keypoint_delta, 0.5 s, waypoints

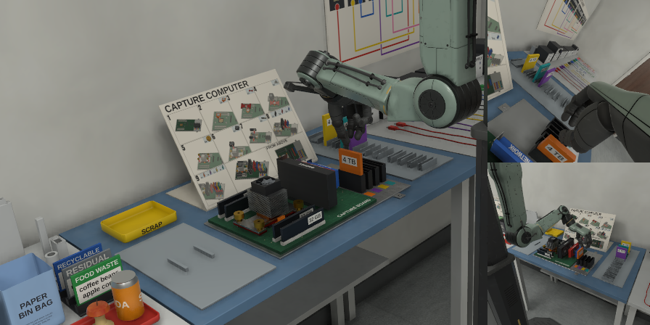R 212 549 1547, 8 99 10, 67 -12 73, 16, tips 19 38 148, 31 73 150, 8 74 150, -13 48 80. Base. Camera 1493, -4 36 93, 99 11 0

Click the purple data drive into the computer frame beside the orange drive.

R532500600504498505465498515t500500500i500500500m500500500r500500500 B500500500
